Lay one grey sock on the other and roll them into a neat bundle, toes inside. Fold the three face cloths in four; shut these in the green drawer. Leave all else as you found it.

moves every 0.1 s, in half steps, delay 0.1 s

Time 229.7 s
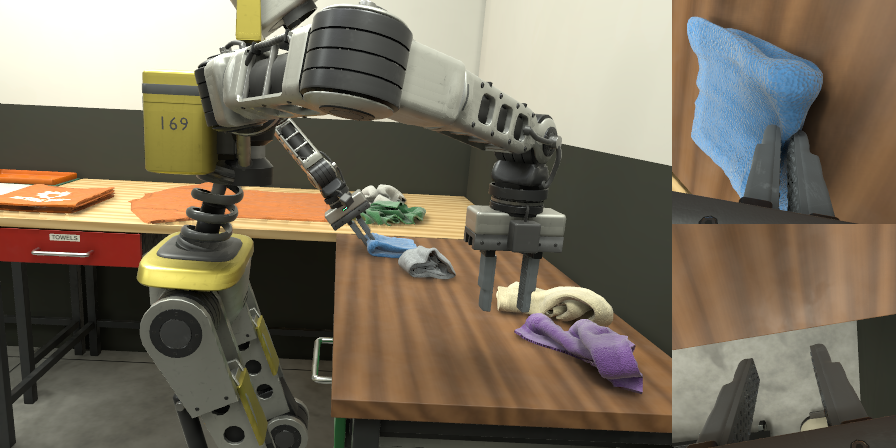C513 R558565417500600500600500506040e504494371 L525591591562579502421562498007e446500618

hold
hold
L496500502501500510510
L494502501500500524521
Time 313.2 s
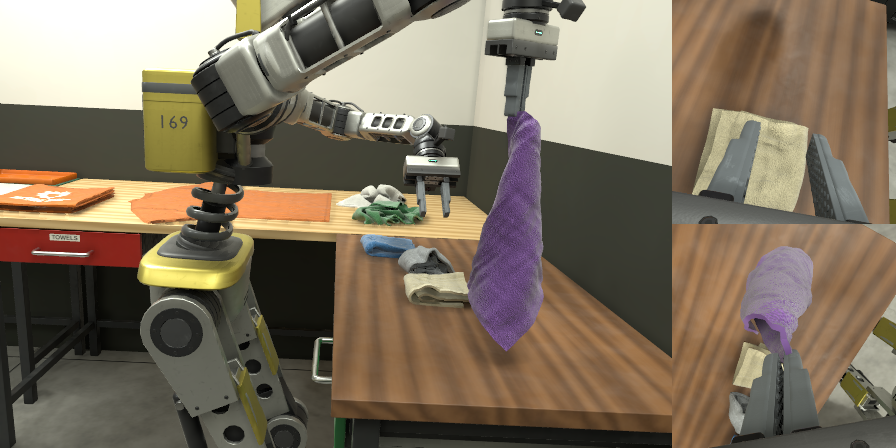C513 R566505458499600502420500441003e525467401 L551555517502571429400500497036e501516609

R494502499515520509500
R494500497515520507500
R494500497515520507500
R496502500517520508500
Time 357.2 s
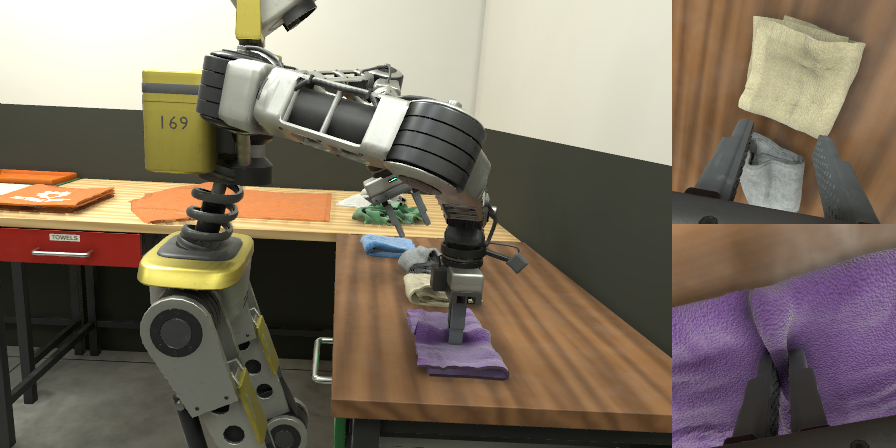C513 R552595455500600500497500400009e527513393 L542564519547588501412547498046e527492586

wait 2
R498486498
R498468498
R500456500
R502450502e501470494
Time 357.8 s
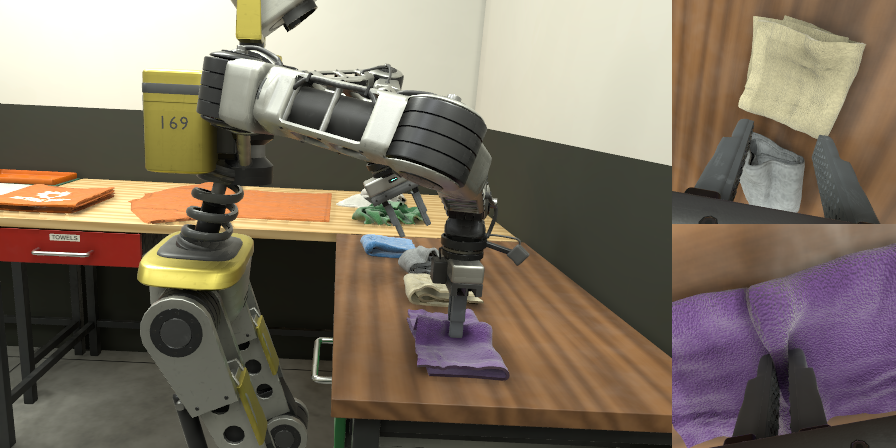C513 R552590455500600500497500400009e526511392 L543564519547588501412547498046e527492586

R500446500
R500446500
R502444500
R504444500
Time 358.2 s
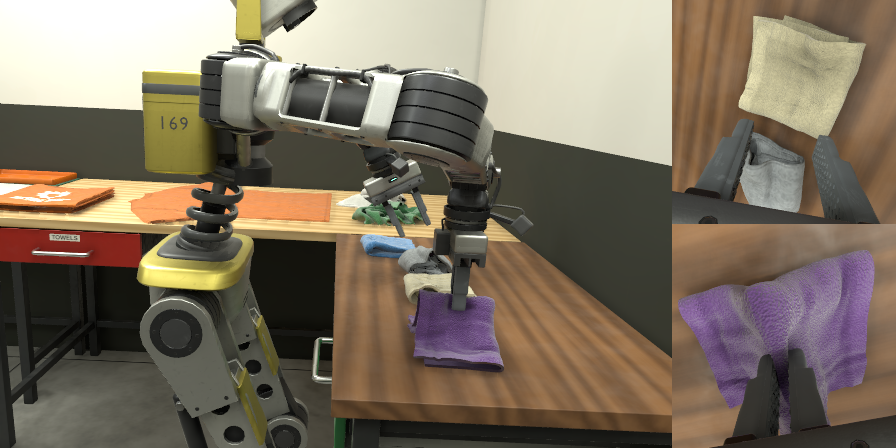C513 R552579455500600500497500400009e526505390 L543564519547588501412547498046e527492586

R504448500
R508452501500498500500
R514460501500490500500
R518466504500482500500
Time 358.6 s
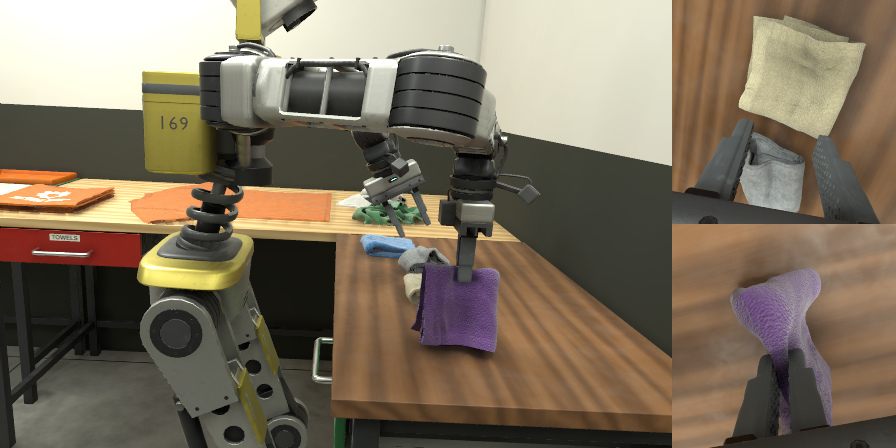C513 R553567455500600500499500400009e526500389 L543564519547588501412547498046e527492586

R522472504500474500500
R526478504500468500500e507482511
R528482502498466500500
R530484503498466500500
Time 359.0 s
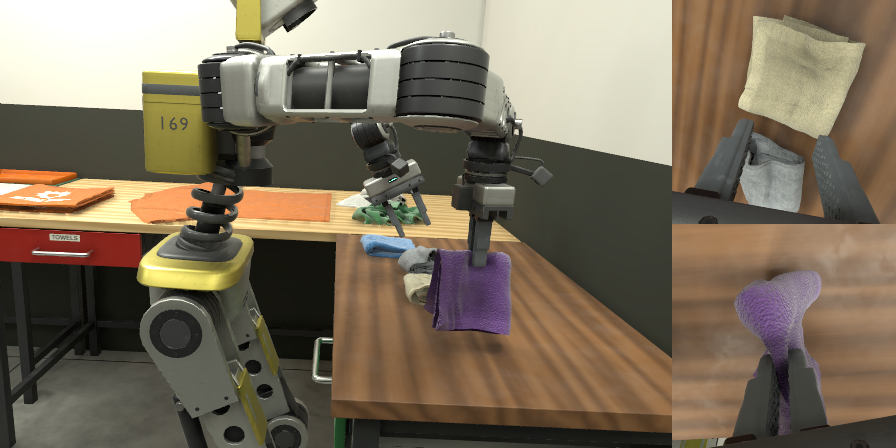C513 R558562456500600500519500402009e527497391 L543564519547588501412547498046e527493586

R532486505500466500500
R530488505500466500500
R530490503500466500500
R532492503500466500500
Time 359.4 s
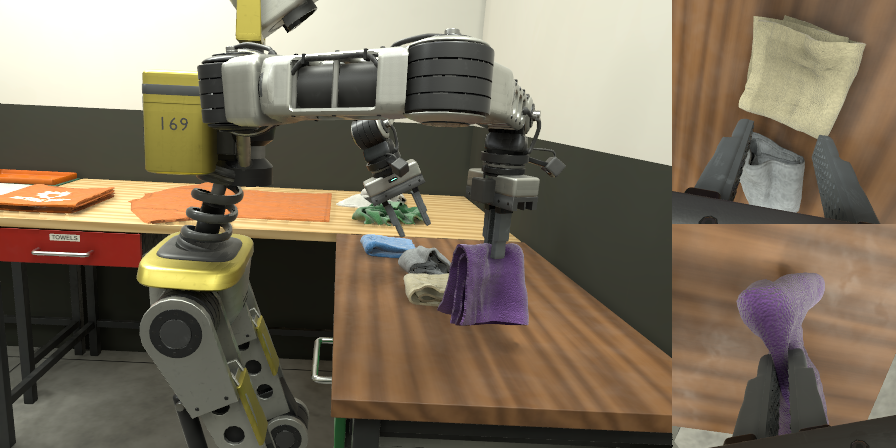C513 R565558457500600500543500410009e529496394 L543564519547588501412547498046e527493586

R530494505500466500500
R530494505500466498500
R530496505500464498500
R532500503500466500500
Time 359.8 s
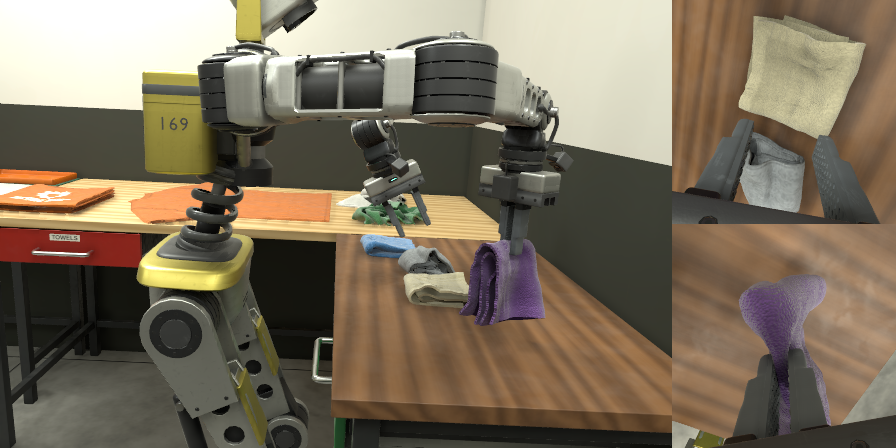C513 R572557458500600500565500424009e531496398 L543564519547588501412547498046e527493586

R532500503500466500500
R530500505500466500500
R530500505500466498500e510494521
R530500505500466498500
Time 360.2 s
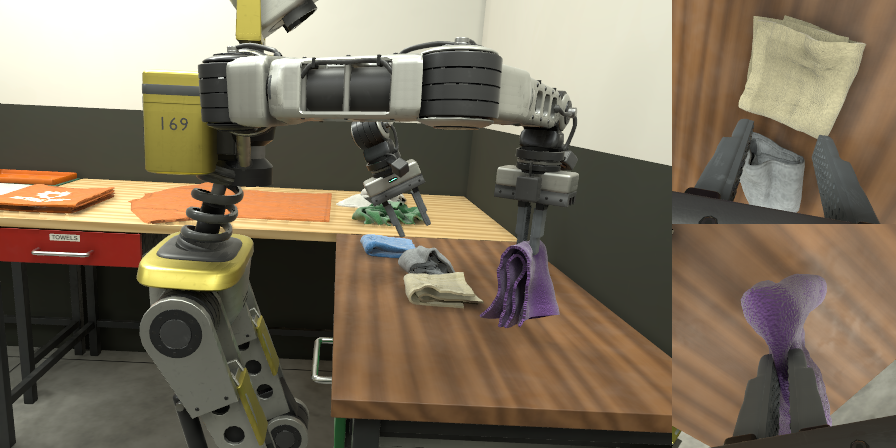C513 R579557458500600500582500443009e533497402 L543564519547588501412547498046e527493586

R530500503500466500500
R528502504500466500500
R528504504500464498500
R528504502498464498500
